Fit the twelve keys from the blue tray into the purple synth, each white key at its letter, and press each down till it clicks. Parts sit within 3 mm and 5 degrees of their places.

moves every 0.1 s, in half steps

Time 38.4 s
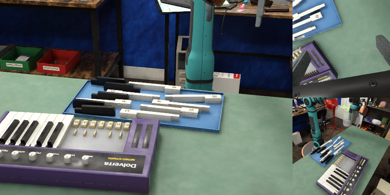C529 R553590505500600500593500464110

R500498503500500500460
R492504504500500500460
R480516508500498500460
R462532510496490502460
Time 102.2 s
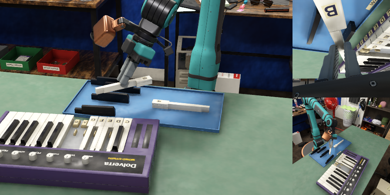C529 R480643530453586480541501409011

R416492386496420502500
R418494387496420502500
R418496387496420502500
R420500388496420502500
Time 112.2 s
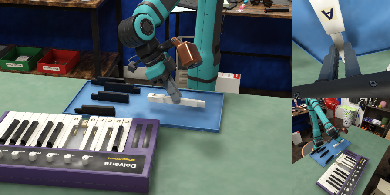C529 R520654525550585485529499596011

R390460431498572499500
R379466425499582502500
R374470422499586502500
R371474423499586502500
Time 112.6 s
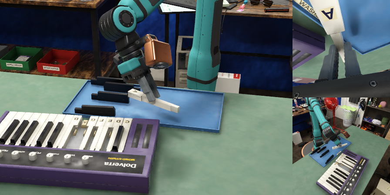C529 R502648513541585466565499576011

R370478421499586502500
R367482422498586503500
R367486422498588503500
R369488426498586503500
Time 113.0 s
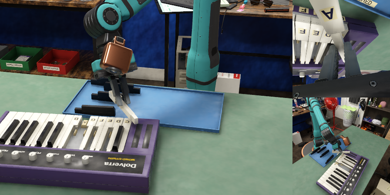C529 R481645500521585451593499537011

R378492430498582503500
R386496436498574503500
R405502444498556503500
R422506451499538502500
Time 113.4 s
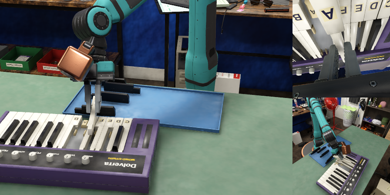C529 R462645489499585447600499496011

R444512461499520502500
R462514471
R480512484
hold
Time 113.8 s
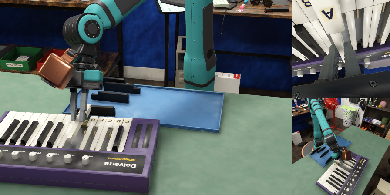C529 R454647484494585447599499487011

R498500499
hold
hold
R502506501
R501514498
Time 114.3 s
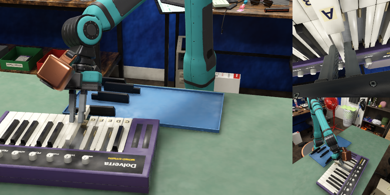C529 R453648483493585447599500487011

R501524498
R501526498
R502524501
R502520501
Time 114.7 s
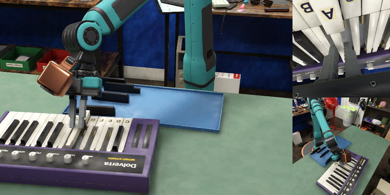C529 R453652483493585447599500487011

R502518501
R502518501
R502520501
R502522501502500501500
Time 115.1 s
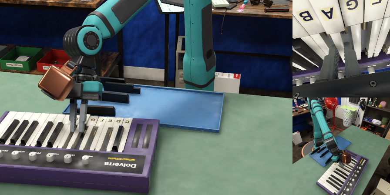C529 R453655483493584447599500487011

R502524501
R502522501
hold
R502514501
R502506501
R502498501
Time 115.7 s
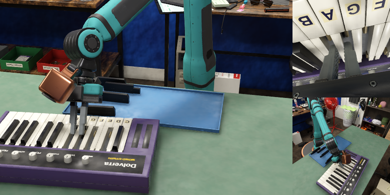C529 R453656483493584447599500487011

hold
R502496501
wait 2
R502496501502500501510
R502496501502500501506
hold
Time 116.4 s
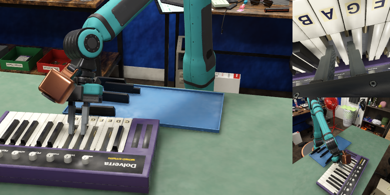C529 R453656483493585447599500487020

hold
R502488504
R503472509
R508464520500506500500
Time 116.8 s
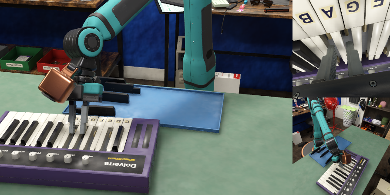C529 R453655483493585448599501487017

R518470537500516500500
R524482546500534500500
R525490552498556499500
R523494550497572500505
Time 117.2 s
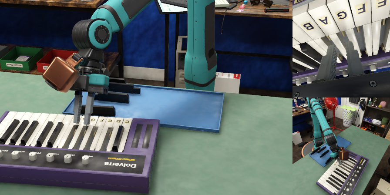C529 R456652488488585449597500477017

R521496551499580502500
R522496552499580502500
R521496554499582502500
R521496554499582502500
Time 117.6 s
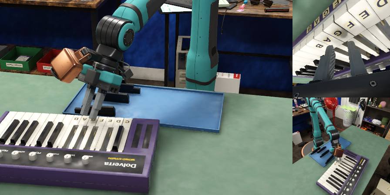C529 R459651498465585460575500434022

R523496555499584502500
R522496556500586503500
R522498559500586503500
R523498558500584503500
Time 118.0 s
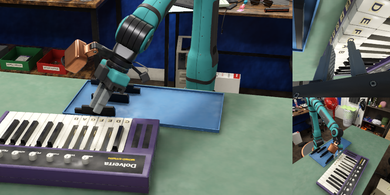C529 R462651505451584477542499409022

R523500555500578503500
R524500553502568501500
R523502550502554501500
R522504549503538500500
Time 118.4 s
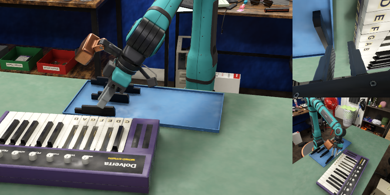C529 R466651515445583500497499400022

R518506544503522500500
R512508535
R507506522
R504504512
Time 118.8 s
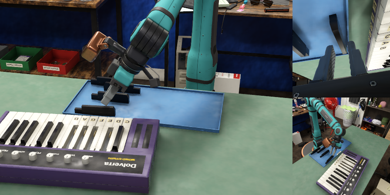C529 R469653521445583506488500401022

hold
hold
hold
R486502502
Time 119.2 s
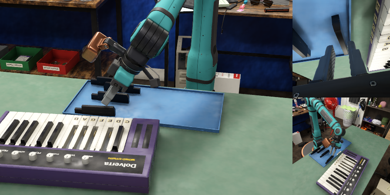C529 R469653521445583507488500401022

R468506504
R452512506
R447514507
R457516506
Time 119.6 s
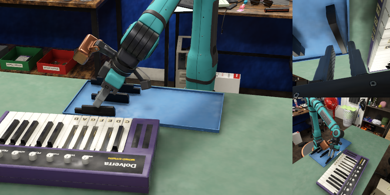C529 R461655522446584507488500401022

R471516507
R485514504
R493512503
R496508502
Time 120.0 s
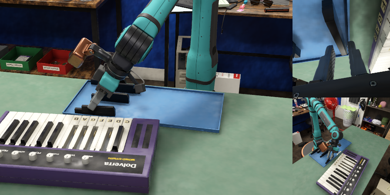C529 R459658522445584507488500401022

R497504500498500499478
R499500502
hold
hold
R502496501
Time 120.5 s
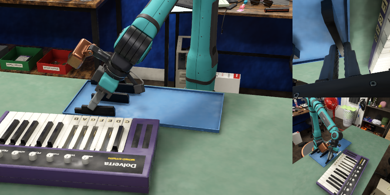C529 R458658522446584506488500401010

R500484500
R502470497
R505454486499488502500
R508448474500474503500
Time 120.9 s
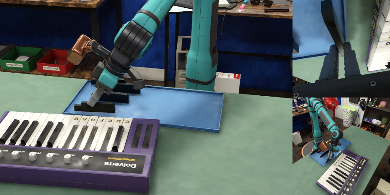C529 R458655521446584506489499401010

R511446456502454501500
R514448444500438500500
R519454430498424499500
R521460424497416500500
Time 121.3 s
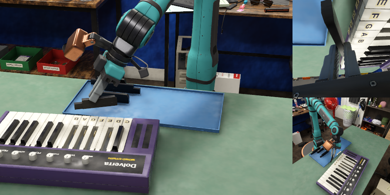C529 R460647513446584490519501402010

R524466417497414500500
R525472415497412500500
R528478415497412500500
R528482415497412500500
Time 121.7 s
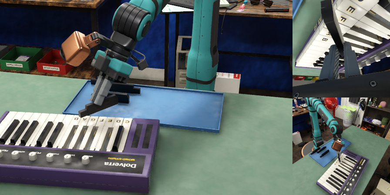C529 R465642498459584464567501426010

R529488416497414500500
R529492416497416500500
R529496423497420500500
R527500429498428499500
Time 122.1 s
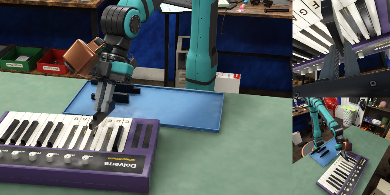C529 R469641486477584450591501459010

R523508436498442499500
R519512440498458499500
R514518451498474499500
R511520464
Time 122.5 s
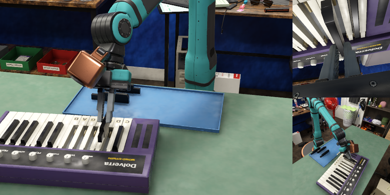C529 R472644475492584446599501486010

R505516479
R504508491
hold
hold
hold
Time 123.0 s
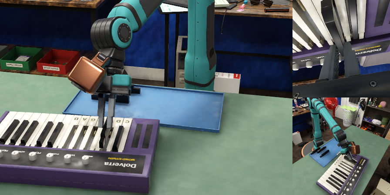C529 R473645473493583445599500487010

R500504500498500499500
R501510498497502498500
R500516497
R500520497
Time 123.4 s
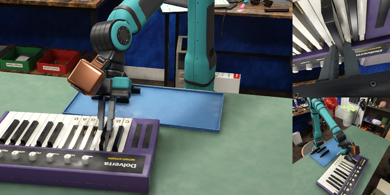C529 R473647473493583444599499487010

R500522500
R502524501
R502524501
R502522501
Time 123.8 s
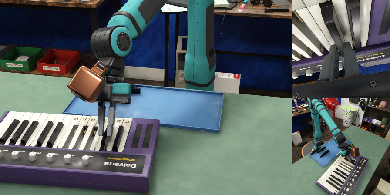C529 R473651473493583444599499486010

R502520501
R500522500
R501522498
R501522498
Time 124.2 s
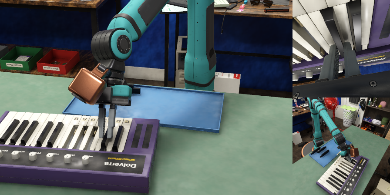C529 R473653473493582444599499486010

R501522498
R502512501
R502504501503500500500
R502496501506500499500
hold
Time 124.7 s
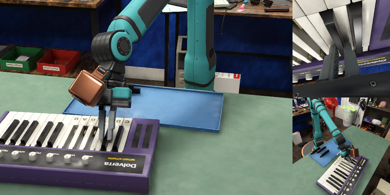C529 R473654473493583444599499486010

hold
R502494501
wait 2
R500494503500500500510
R500494503500500500506
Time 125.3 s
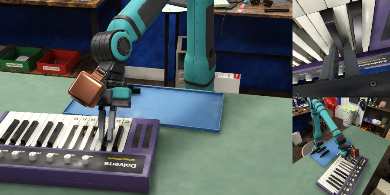C529 R473654473493584446599499486011

hold
hold
R503492507
R505480518
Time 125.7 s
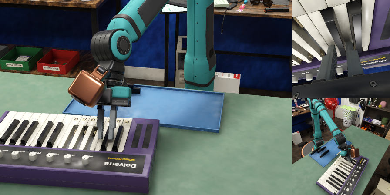C529 R473653473493584446599499486016

R508472537500510500500
R509468557500528500500
R510474573500548500500
R510478587500566500500
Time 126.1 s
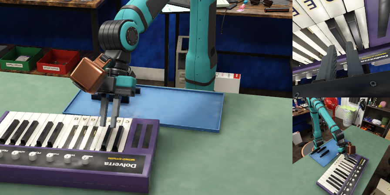C529 R474649482485584447596499471016

R510484595500578500505
R511488600502584501500
R511490603502586501500
R512494606502586501500
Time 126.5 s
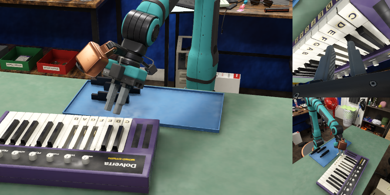C529 R475647498464584460573498431021

R511498610502588501500
R511500610502588501500
R513502611503590502500
R513504611504588501500
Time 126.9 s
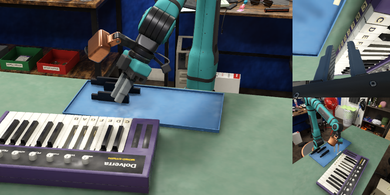C529 R477647513450584478538498407021

R514506610503586500500
R511508603503580500500
R510510595503570500500
R507514585503554500500
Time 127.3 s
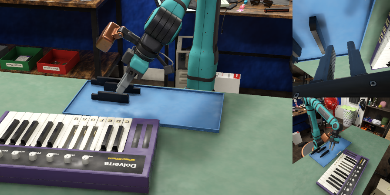C529 R479649531446584505489498401021

R503518573503536500500
R499520558
R495518538
hold
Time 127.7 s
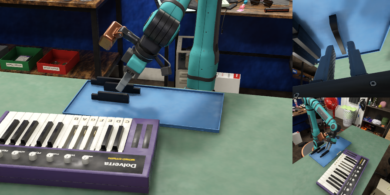C529 R478652540447584511478499403021

hold
hold
R500498503
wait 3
R485502504500502500500
R470506508
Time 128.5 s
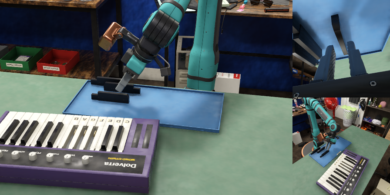C529 R478653541447584512478500403021

R452512513
R448516515
R456518514500502500500
R473518508
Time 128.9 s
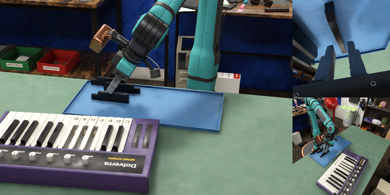C529 R470656543448584512477500403021

R487516505
R492512504
R495508504
R498504503500500500479
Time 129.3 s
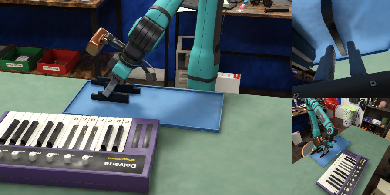C529 R468658543448584513476500403021

hold
hold
hold
R500496500
R499486494
